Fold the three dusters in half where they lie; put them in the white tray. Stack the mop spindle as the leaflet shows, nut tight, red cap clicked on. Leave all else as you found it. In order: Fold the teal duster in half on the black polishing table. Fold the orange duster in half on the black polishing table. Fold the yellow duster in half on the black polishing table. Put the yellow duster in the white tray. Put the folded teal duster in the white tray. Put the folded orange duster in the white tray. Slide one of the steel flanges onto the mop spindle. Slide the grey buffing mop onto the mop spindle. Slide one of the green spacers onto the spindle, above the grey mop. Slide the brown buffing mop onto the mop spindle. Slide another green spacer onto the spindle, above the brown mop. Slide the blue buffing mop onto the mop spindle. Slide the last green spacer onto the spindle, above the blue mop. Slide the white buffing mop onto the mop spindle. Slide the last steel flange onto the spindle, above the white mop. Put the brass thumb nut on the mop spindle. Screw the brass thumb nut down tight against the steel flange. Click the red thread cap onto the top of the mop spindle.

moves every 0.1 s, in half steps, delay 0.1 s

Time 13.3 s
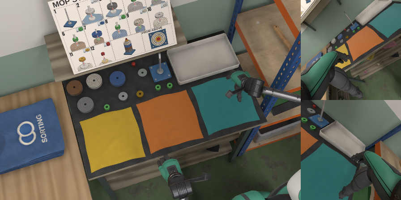C566 R578898436500600499470501595096t515488623i521606624m504606625r487607622l472604602e663841379 L508883340500600500530500405096t515512623i521394624m504394625r487393622l472396602e537868242

hold
E501490
E504465
E507434
E510411
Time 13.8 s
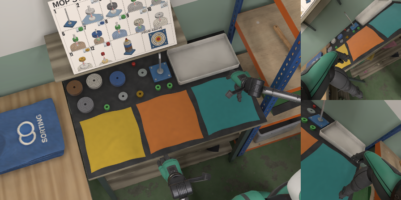C566 R578898436500600499470501595096t515488623i521606624m504606625r487607622l472604602e663841379 L508883340500600500530500405096t515512623i521394624m504394625r487393622l472396602e537868242

E510409
E508429
hold
hold
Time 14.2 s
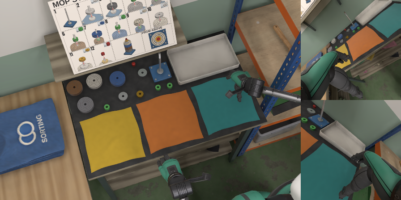C566 R578898436500600499470501595096t515488623i521606624m504606625r487607622l472604602e663841379 L508883340500600500530500405096t515512623i521394624m504394625r487393622l472396602e537868242

hold
hold
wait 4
R501500498
B501502499
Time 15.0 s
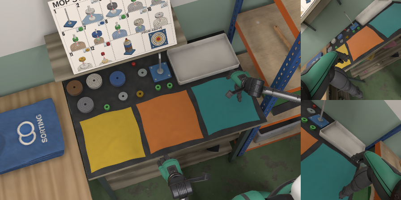C566 R578898436500600499470501595096t515488623i521606624m504606625r487607622l472604602e664842379 L508883340500600500530500405096t515512623i521394624m504394625r487393622l472396602e537868242

R504500498 B502503498
R502500497 B503503498
R504500495500498500500 B503504498
R508500496 B503505498
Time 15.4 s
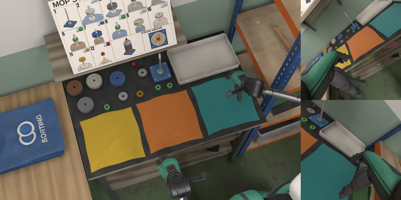C566 R578898436500600500470500595096t515488623i521606624m504606625r487607622l472604602e664842379 L507883341500600500530500404096t515512623i521394624m504394625r487393622l472396602e535868243

R509498494 B504506497
R506498492500498500500 B505506497
R508500493 B505507496
R508502493 B506507496
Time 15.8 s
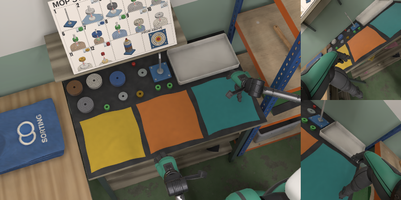C566 R578898436500600500470500595096t515488623i521606624m504606625r487607622l472604602e664842379 L504883343500600500529500404096t515512623i521394624m504394625r487393622l472396602e532868244

R510500490500498500500 B506508495
R510500490 B507509495
R513500489500498500500 B507510495
R513498489500498500500 B508510494
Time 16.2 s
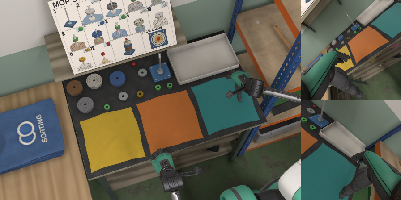C566 R578898436500600500470500595096t515488623i521606624m504606625r487607622l472604602e664842380 L501883346500600500527500404096t515512623i521394624m504394625r487393622l472396602e527868247

R512500489 B508511494
R514500490498498499500 B508511494
R513500487498496499500 B508512494
R515498486500496500500 B509512493
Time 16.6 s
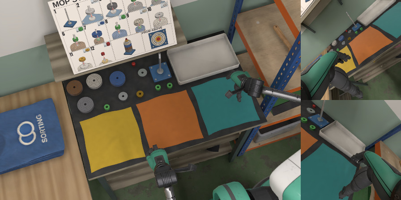C566 R577898436500600499470501595096t515488623i521606624m504606625r487607622l472604602e664843380 L496883350500600500525500403096t515512623i521394624m504394625r487393622l472396602e520868251

R516500487 B510512493
R513500487500498500500 B510513493
R516500487500496500500 B510513493
R516500487 B510513492
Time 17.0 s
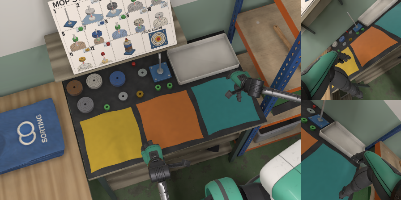C566 R577898436500600500470500595096t515488623i521606624m504606625r487607622l472604602e664843380 L491883355500600500523500403096t515512623i521394624m504394625r487393622l472396602e513868255

R517500485500496500500 B510514492
R517500485 B510514492
R517500485498498499500 B510514493
R517500484498496499500 B511514493
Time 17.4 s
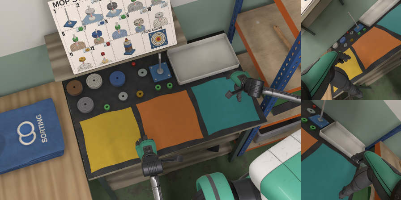C566 R577898436500600500470500595096t515488623i521606624m504606625r487607622l472604602e663843379 L485883360501600500521500402096t515512623i521394624m504394625r487393622l472396602e505868260

R518500485 B511514492
R517500487499496502500 B511514492
R517498487 B510514492
R518498485500498500500 B510514492
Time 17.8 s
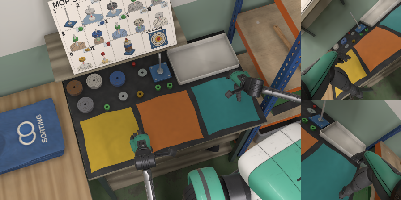C566 R577898437500600499470501595096t515488623i521606624m504606625r487607622l472604602e663842379 L480883366501600500519500402096t515512623i521394624m504394625r487393622l472396602e497868265

R516500484501498498500e519490495 B510514492
R516500484500496500500 B510514493
R516500488 B510513493
R516500488500498500500 B510512493
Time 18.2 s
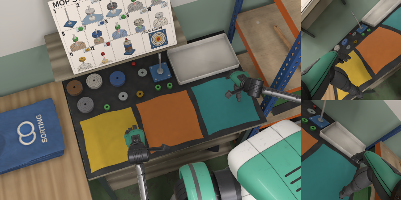C566 R577898436500600500470500595096t515488623i521606624m504606625r487607622l472604602e662841378 L475883371501600500517500401096t515512623i521394624m504394625r487393622l472396602e490868270

R516500488500496500500 B509512493
R517500486 B509512493
R515500485 B509512493
R514498487500498500500 B509512494
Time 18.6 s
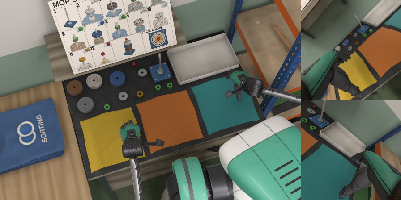C566 R577898436500600500470500596096t515488623i521606624m504606625r487607622l472604602e662840377 L470883376501600500515500401096t515512623i521394624m504394625r487393622l472396602e483868275

R512500490498496499500 B508511494
R512500490 B508510494
R513500488500498500500 B507510495
R513498488 B507510495
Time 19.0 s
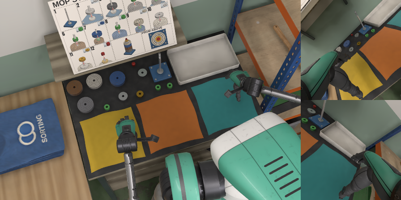C566 R577898437500600499470501595096t515488623i521606624m504606625r487607622l472604602e661839376 L466883380501600500513500401096t515512623i521394624m504394625r487393622l472396602e478868279

R512498490500498500500 B506509495
R508500493 B506508496
R508500493500498500500 B505507496
R508500493 B505506496
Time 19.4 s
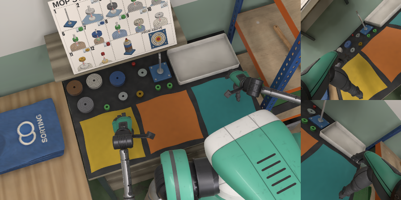C566 R576898437500600500470500595096t515488623i521606624m504606625r487607622l472604602e660838375 L463883384501600500512500401096t515512623i521394624m504394625r487393622l472396602e473868282

R508500493 B504505497
R507500495 B504505498
R506500496500498500500 B503504498
R504498497 B502504498
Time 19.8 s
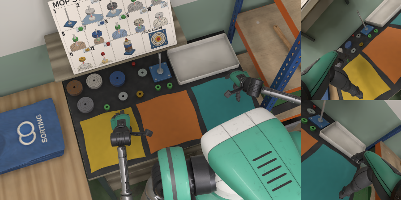C566 R576898437500600500470500595096t515488623i521606624m504606625r487607622l472604602e660838375 L462883386501600500511500401096t515512623i521394624m504394625r487393622l472396602e471868284

R504498497 B502503498
hold
R501500498
hold
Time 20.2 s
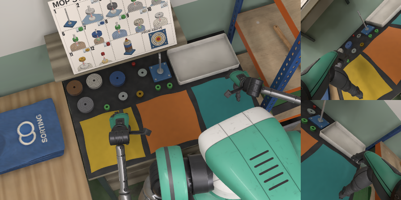C566 R576898437500600500470500595096t515488623i521606624m504606625r487607622l472604602e659837374 L461883387501600500510500401096t515512623i521394624m504394625r487393622l472396602e470868285

hold
hold
hold
E499502
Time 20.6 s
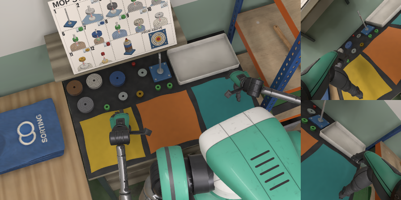C566 R577898437500600500470500595096t515488623i521606624m504606625r487607622l472604602e659837374 L461883386501600500510500401096t515512623i521394624m504394625r487393622l472396602e470868285

E494517
E484545
E473576
E466595
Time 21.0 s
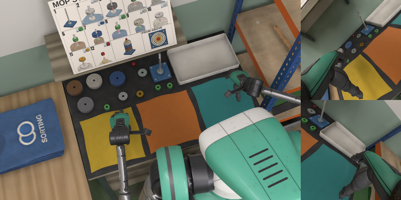C566 R577898437500600500470500595096t515488623i521606624m504606625r487607622l472604602e659837374 L461883386500600500510500401096t515512623i521394624m504394625r487393622l472396602e470868285

E466594
E475570
hold
hold
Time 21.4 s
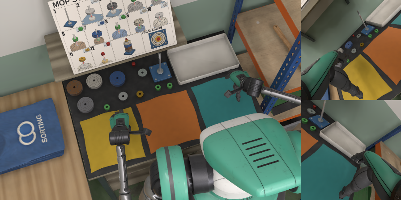C566 R577898437500600500470500595096t515488623i521606624m504606625r487607622l472604602e659837374 L461883386501600500510500401096t515512623i521394624m504394625r487393622l472396602e470868285

hold
hold
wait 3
R499498502
R492494506502498501500
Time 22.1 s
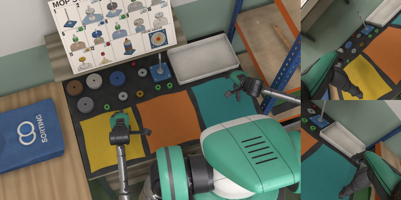C566 R577898437500600500470500595096t515488623i521606624m504606625r487607622l472604602e659837374 L461883386501600500510500401096t515512623i521394624m504394625r487393622l472396602e470868285

R483488516506494500500e487518503
R474480528508492500500e477532502
R469476537510490501500e468542502
R467472545512490501500e463548500
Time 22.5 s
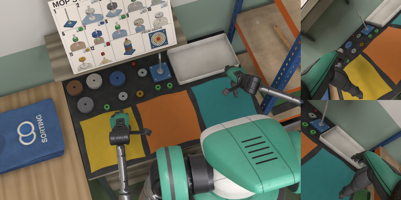C566 R571894442500600505465495593096t515488623i521606624m504606625r487607622l472604602e655843375 L461883386500600500510500401096t515512623i521394624m504394625r487393622l472396602e470868285

R474472551512492501500e455556496
R485476554512496501500e449562488
R501486552e447566480
R519502546504502501500e446566471
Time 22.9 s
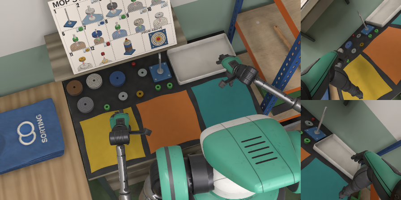C566 R568889454498599512461489591096t515488623i521606624m504606625r487607622l472604602e644856373 L461883386501600500510500401096t515512623i521394624m504394625r487393622l472396602e470868285

R535520538500506500500e446564463
R551538526494508498500e449558459
R558552514490508497500e453550458
R557558503488508499500e459542460
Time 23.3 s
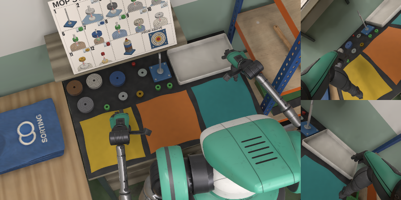C566 R578897459499600508465493593096t515488623i521606624m504606625r487607622l472604602e634868365 L461883386501600500510500401096t515512623i521394624m504394625r487393622l472396602e470868285

R551556495490508499500e464532463
R540548490490506497500e473522470
R525532492494504498500e482512481
R512516495496502499500e492506492
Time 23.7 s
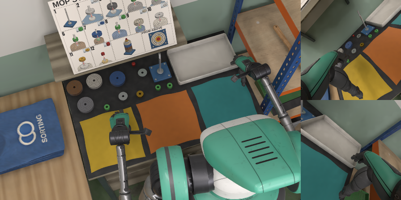C566 R586907458499600500469499595096t515488623i521606624m504606625r487607622l472604602e628873359 L461883386500600500510500401096t515512623i521394624m504394625r487393622l472396602e470868285

hold
hold
hold
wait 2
Rt500503501i500497501m500497500r500497500l500498501 L511500511500502500500t500497501i500503501m500503500r500503500l500502501
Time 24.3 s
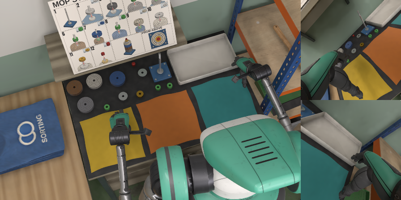C566 R587908457500600500469500595096t515488623i521606624m504606625r487607622l472604602e627873358 L461883386501600500510500401096t515512623i521394624m504394625r487393622l472396602e470868285

R500500500t500508501i500492501m500491500r500491500l500494503 L524502525t500492501i500508501m500509500r500509500l500506503
R499502502t500512501i500489501m500488500r500488500l500492504 L532504534500504500500t500488501i500511501m500512500r500512500l500508504
R499504502t500512500i500488500m500488500r500488500 L536504537500506500500t500488500i500512500m500512500r500512500
R499504502t500511500i500489500m500488500r500488500l501495502 L539506539500506500500t500489500i500511500m500512500r500512500l501505502
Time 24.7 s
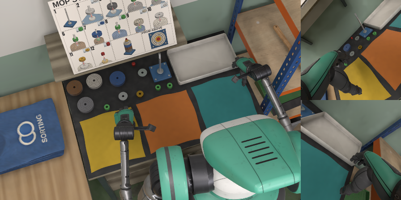C566 R587908458500600500469500595078t515500624i521593626m504594625r488594622l472597606e627873358 L467884393500600500507500400078t515500624i521407626m504406625r488406622l472403606e467869291

R500504500t500512500i500489500m500488500r500488500l501492503 L543508541500504500500t500488500i500511500m500512500r500512500l501508503
Rt500513500i500489500m500488500r500488500l500488503 L546508543500504500500t500487500i500511500m500512500r500512500l500512503
R500504500t500505500i500499500m500499500r500496500 L548510544500506500500t500495500i500501500m500501500r500505500
R501504502t501517498i500493499m500497499r500496500l500492500 L550512546502506499500t501484498i500507499m500503499r500504500l500508500
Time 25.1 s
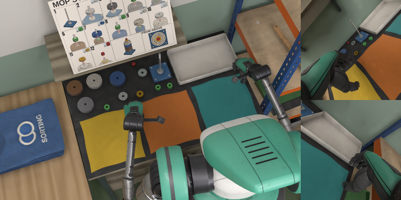C566 R587909458500600500469500595052t515514624i521581626m504581625r488580622l472584610e627874358 L477886402500600499504500400052t515486624i521419626m504419625r488420622l472416610e465872301

R501504502t500502500i500496500m500496500l500498500 L552514547502506499500t500499500i500504500m500504500l500502500
R500504500t500506500i500494500l500498500 L555514548500506500500t500493500i500506500m500504500r500502500l500502500
R500504500t499495500i500499500 L555514548500506500500t499504500i500501500m500502500
R500504500t500497500i500501500l500498500 L558518547501506498500t500503500i500499500
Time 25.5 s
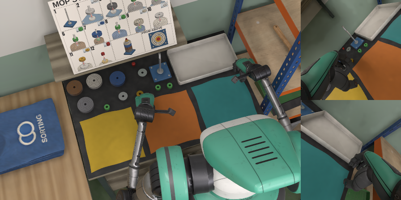C566 R587910458500600500469500595041t515520624i521576625m504577625r488578622l472581610e627874358 L489889412500600500499500400042t515480624i521424625m504422625r488422622l472419610e467875313

R499504502 L560520547501506498500
R500504500i500501500 L560518545502506501500i500499500
R500504500 L560518545502508501500e536512545
R502504501 L561520543
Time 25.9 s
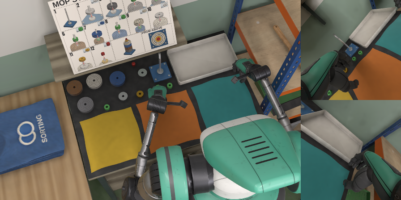C566 R587911458500600500469500595045t515517624i521577625m504577625r488578622l472580610e627874358 L501893422500600500494500400046t515484624i521423625m504422625r488422622l472420610e473877323

R499504502 L561522543501506498500
R499504502 L559524541501506498500
R500506500 L558526540500506500500
L556528538500506500500
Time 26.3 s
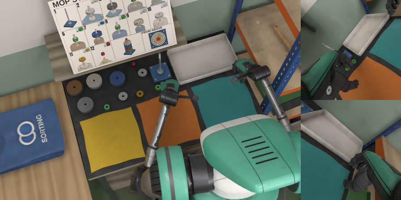C566 R587912459500600500469500595045t515517624i521577625m504577625r488578622l472580610e627874358 L514899431500600499490499401046t515484624i521423625m504422625r488422622l472420610e481878333

R500504500 L557528536
R499504502 L557530534502504499500e513494535
R499504502 L555530533502506499500e502488538
R499502502 L548528529e495484540
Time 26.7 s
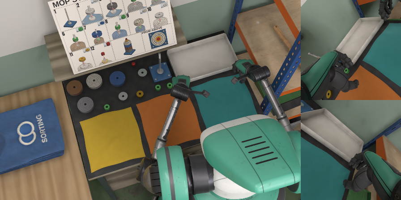C566 R587913459500600500469500595045t515517624i521577625m504577625r488578622l472580610e627874358 L526905439500600500486500401046t515484624i521423625m504422625r488422622l472420610e485877341

R500502500502500501500 L549528528501504498500e502486538
R500504500 L545528525e507488535
L543526524500504500500e508486533
R500502500 L538522521e503484534
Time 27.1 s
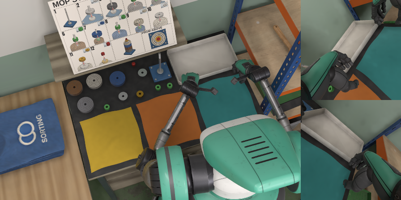C566 R587914459500600501469499595045t515517624i521577625m504577625r488578622l472580610e627874358 L536911444500600500483500401046t515484624i521423625m504422625r488422622l472420610e486874349

R500502500 L533518517501502498500e500484529
L518512509e500490516
hold
hold
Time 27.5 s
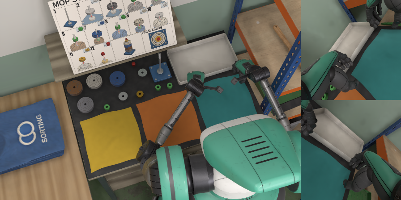C566 R587914459500600501469499595045t515517624i521577625m504577625r488578622l472580610e627874358 L540914447500600500483500402046t515484624i521423625m504422625r488422622l472420610e486871353

hold
hold
R500512500 L500512500e490496506
R500526500 L500524500e485492508
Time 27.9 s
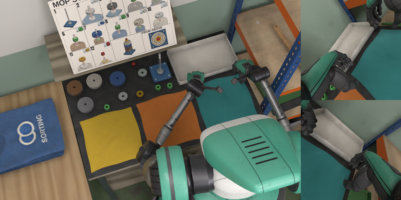C566 R587915459500600501469499595045t515517624i521577625m504577625r488578622l472580610e626874358 L541915446500600500483500402046t515484624i521423625m504422625r488422622l472420610e486871353

R500532500 L499528502e490496506
R500530500 L500528500502500501500
R502532499499500498500 L501528498
R502528499 L501524498
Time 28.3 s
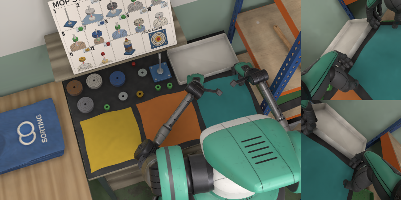C566 R587922459500600500469500595045t515517624i521577625m504577625r488578622l472580610e626875358 L540921447500600501483501402046t515484624i521423625m504422625r488422622l472420610e485871353

R500518500 L500516500
R500506500 L500506500
hold
hold
hold
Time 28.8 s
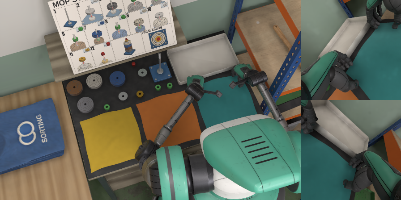C566 R587924459501600500469500595045t515517624i521577625m504577625r488578622l472580610e625875358 L540923447500600501483501402046t515484624i521423625m504422625r488422622l472420610e485871353

R500502500 L500502500
R500506500 L500506500
R500506500 L500506500
R500506500 L501506498
R500506500 L501506498
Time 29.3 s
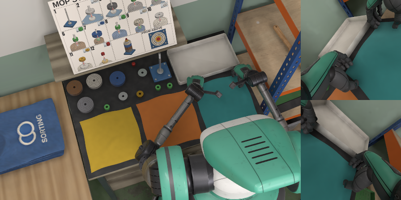C566 R587925459501600500469500595045t515517624i521577625m504577625r488578622l472580610e625875358 L540924447500600501483501402046t515484624i521423625m504422625r488422622l472420610e485871353

R500506500 L500506500
R500506500 L500506500
R501508498 L500508500
Rm500501500 Lm500500501
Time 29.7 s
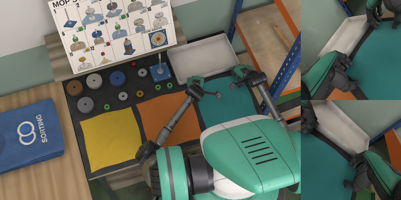C566 R587926459501600500469500595045t515517624i521577625m504577625r488578622l472580610e625875358 L540925447500600501483501402046t515484624i521423625m504423625r488422622l472420610e486871353

Rt500499500
R500508500
R500510500 Lt500499500
hold
R501508498t500499501
hold
Rm500501501 Lm500499501
hold
Rt500498500
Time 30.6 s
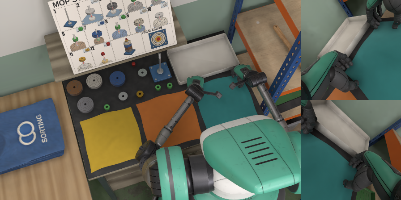C566 R587926459501600500469500595045t515517625i521577625m504577625r488578622l472580610e625875358 L540925447500600501483501402046t515484624i521423625m504423625r488422622l472420610e486871353

Rt500502500i500497500m500497500r500497500l500499500 Lt500497500i500502500m500502500r500503500l500501500
Rt500505500i500495500m500495500r500495500l500496500 Lt500495500i500505500m500505500r500505500l500503500
Rm500495500r500495500 Lr500505500l500503500
Rt500506500i500495500m500494500r500495500l500496500 Lt500495500i500505500m500505500r500505500l500504500
Ri500495500m500494500r500495500l500496500 Lt500495500i500505500m501500500r500505500l500504500
Rt500501500i500495500m500494500r500495500l500496500 Lt500495500i500505500r500505500l500504500
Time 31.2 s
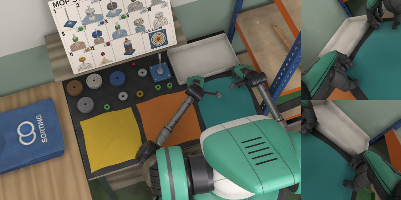C566 R587926459501600500469500595039t515518625i521573625m504572626r488572622l472575610e625875358 L541925447500600502482502402040t515482624i521428625m504424626r488428622l472424610e486871353

Ri500495500m500494500r500495500l500495500 Lt500495500i500505500r500505500l500504500
R500508500i500494500m500494500r500495500l500495500 Lt500494500i500506500r500505500l500505500
Rt500502499i500494499m500494499r500495500l500495500 Lt500494500i500502500m499500500r500505500l500505500
Ri500493499m500493499r500495500l501494500 Lt500493500r500505500l501505500
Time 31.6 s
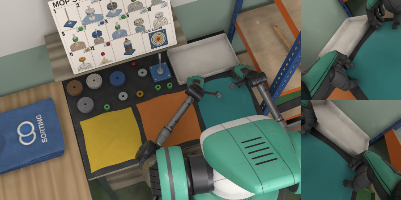C566 R587926459501600500469500595035t515517625i521569626m504566626r488565622l472569610e625875358 L541925447500600501483501402037t515479625i521430626m505424625r488435622l472430610e486871353

Ri500497499m500494499r500495500l501494500 Lt500493499r500505500l501506500
R501510496i500498500m500495500r500495500l500494500 L499508498t500492499r500505500l500506500
Rm500495500r500494500l500494500 Lt501490498i500507499m500503500r500495500l500498500
Ri500499500m500495500r500494500l500494500 Lt502478493i500515496m500507498
